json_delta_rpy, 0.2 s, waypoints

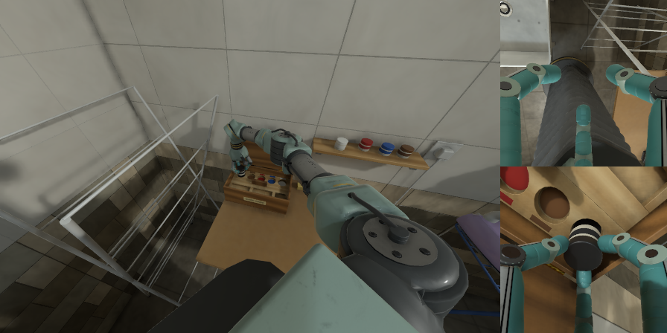R 632 -411 121, 2 -11 -99, 69 72 -6, 36, tips 0 -26 146, 22 12 146, -23 13 146. L 332 299 515, 26 0 -97, 91 -34 24, 55, tips 0 35 147, 30 -18 147, -31 -18 147. Base. Head -38 42. Camera 92 -51 719, 58 -46 -67, -61 -79 0

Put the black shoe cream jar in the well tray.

{"right": {"position": {"x": -0.8, "y": -0.5, "z": -3.6}, "grip": 0.15, "thumb": {"thumb_x": 0.0, "thumb_y": 9.8, "thumb_z": -3.8}, "index": {"index_x": -12.4, "index_y": -7.8, "index_z": -6.0}, "middle": {"middle_x": 12.2, "middle_y": -7.6, "middle_z": -5.0}}, "left": {"position": {"x": -0.3, "y": 0.1, "z": 0.1}, "grip": 0.39, "thumb": {"thumb_x": 0.0, "thumb_y": 0.1, "thumb_z": 0.0}, "index": {"index_x": -0.2, "index_y": 0.0, "index_z": 0.0}, "middle": {"middle_x": -0.3, "middle_y": -0.2, "middle_z": -0.1}}}
